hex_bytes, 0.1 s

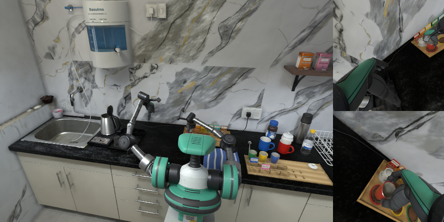R 186 925 1448, -1 100 -1, 21 1 98, 46, tips 15 15 124, 24 75 125, 6 77 125, -10 42 56, -22 42 51. L -124 702 1338, 0 100 0, -20 0 -98, 96, tips 15 12 123, 21 -106 124, 4 -106 125, -13 -107 122, -28 -104 102. Base. Camera 1010, 0 45 89, 100 1 0

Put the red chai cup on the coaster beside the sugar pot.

7FA7FF81B800800800ACB800800800800800800800800800800800800800800800800800800800800800000800800800800800800800800800800800800800800800800800800
